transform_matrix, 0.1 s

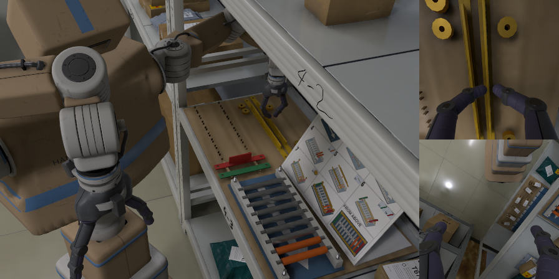R 367 -179 453, 0 0 -100, 0 100 0, 126, tips 0 -74 146, 0 74 147. L 53 743 53, 0 0 -100, 50 87 0, 8, tips 0 14 144, 0 -11 144. Base. Camera 783 -410 1046, -52 57 -64, 74 67 0
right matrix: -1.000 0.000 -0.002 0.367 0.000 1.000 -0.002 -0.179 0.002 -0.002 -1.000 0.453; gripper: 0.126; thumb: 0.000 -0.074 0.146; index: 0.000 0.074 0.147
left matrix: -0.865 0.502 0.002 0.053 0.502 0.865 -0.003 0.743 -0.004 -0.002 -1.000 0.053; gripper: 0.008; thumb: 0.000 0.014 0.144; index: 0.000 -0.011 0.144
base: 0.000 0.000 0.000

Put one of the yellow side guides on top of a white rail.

right matrix: -1.000 0.000 -0.003 0.368 0.000 1.000 -0.003 -0.179 0.003 -0.003 -1.000 0.453
left matrix: -0.865 0.502 0.003 0.054 0.502 0.865 -0.001 0.744 -0.003 0.001 -1.000 0.037; gripper: 0.000; thumb: 0.000 0.008 0.142; index: 0.000 -0.002 0.141
